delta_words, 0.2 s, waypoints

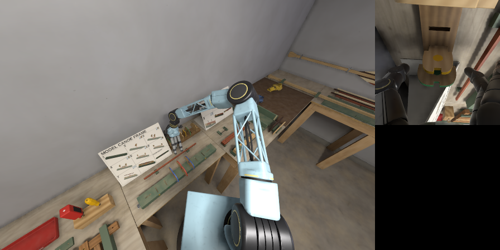R -151 879 597, -25 95 -18, 62 1 -78, 128, tips 0 -77 176, 30 125 157, 0 74 178, -30 125 157. Base. Camera 951, 0 74 67, 100 0 0

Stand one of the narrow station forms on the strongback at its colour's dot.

R right 1 up 1 near 1 close 16t500509500i500500500m500490500r500500500 B500500500
